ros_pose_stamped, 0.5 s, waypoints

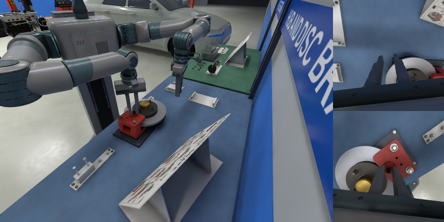R 448 28 134, 0 0 -100, -37 -93 0, 22. L 500 273 179, 0 -1 -100, 56 -83 0, 29. Base. Camera 1006 -225 607, -60 50 -62, 62 78 2
right_pose: {position: {x: 0.4477, y: 0.0275, z: 0.1338}, orientation: {x: 0.982, y: -0.189, z: -0.001, w: 0.000}}
right_gripper: {position: 0.0220}
left_pose: {position: {x: 0.4999, y: 0.2728, z: 0.1787}, orientation: {x: 0.956, y: 0.293, z: -0.001, w: 0.003}}
left_gripper: {position: 0.0285}
base: {forward: 0.0000, left: 0.0000, turn_left: 0.000}

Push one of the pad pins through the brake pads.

right_pose: {position: {x: 0.4656, y: -0.0255, z: 0.1749}, orientation: {x: 0.972, y: -0.237, z: 0.000, w: 0.001}}
left_pose: {position: {x: 0.4996, y: 0.2732, z: 0.1787}, orientation: {x: 0.956, y: 0.293, z: -0.001, w: 0.002}}
left_gripper: {position: 0.0280}
base: {forward: -0.0001, left: 0.0001, turn_left: 0.000}
